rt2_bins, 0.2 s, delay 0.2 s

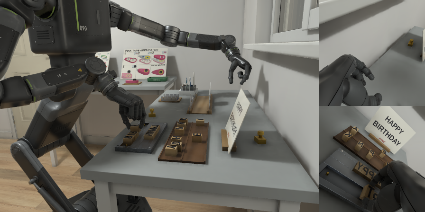R 303 -106 44, 10 2 -99, 98 17 10, 14, tips 15 26 124, 15 66 126, 7 45 62, -10 42 56, -22 42 51. L 584 320 132, -18 -48 -86, -94 35 0, 19, tips 15 -23 124, 15 -70 125, 6 -44 75, -10 -40 66, -21 -39 60. Base. Camera 674 -733 292, -39 88 -25, 92 40 -4

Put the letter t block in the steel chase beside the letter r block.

0 128 126 124 127 127 128 253 128 128 128 128 128 128 128 128 128 128 128 128 128 128 128 128 128 128 128 128 128 205 128 128 128 128 128 128 128 128 128 128 128 128 128 128 128 128 128 128
